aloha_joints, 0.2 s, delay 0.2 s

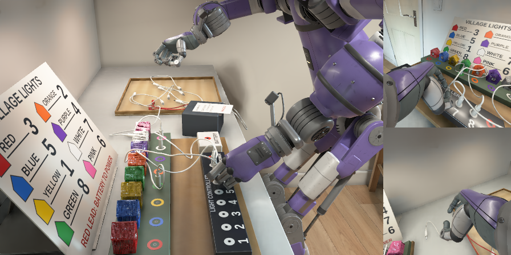R joints 99 36 -87 132 19 -90 144, 497 -2 187, 41 58 -71, 82 -58 0, 12, tips 17 28 106, 18 67 108, 6 43 74, -10 41 66. L joints 67 105 -93 115 127 22 20, 384 457 62, 50 -46 -73, -69 -72 -2, 4, tips 19 -32 106, 19 -58 108, 7 -45 63, -10 -44 56. Torso joints 421. Base. Camera 463 1116 465, -4 -92 -40, -100 5 -1
[1.172, 1.834, -1.627, 2.012, 2.217, 0.388, 0.348, 0.04, 0.019, -0.032, 0.106, 0.019, -0.058, 0.108, 0.007, -0.045, 0.063, -0.010, -0.044, 0.056, 1.720, 0.628, -1.512, 2.304, 0.324, -1.569, 2.508, 0.13, 0.017, 0.028, 0.106, 0.018, 0.067, 0.108, 0.006, 0.043, 0.074, -0.010, 0.041, 0.066, 0.421, 0.000, 0.000, 0.000]

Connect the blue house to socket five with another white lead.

[1.299, 2.025, -1.646, 2.072, 2.072, 0.220, 0.493, 0.14, 0.018, -0.027, 0.106, 0.018, -0.067, 0.108, 0.007, -0.043, 0.070, -0.010, -0.040, 0.064, 1.716, 0.628, -1.515, 2.299, 0.320, -1.564, 2.508, 0.13, 0.017, 0.028, 0.105, 0.017, 0.067, 0.108, 0.006, 0.043, 0.074, -0.010, 0.041, 0.065, 0.423, 0.000, 0.000, 0.000]
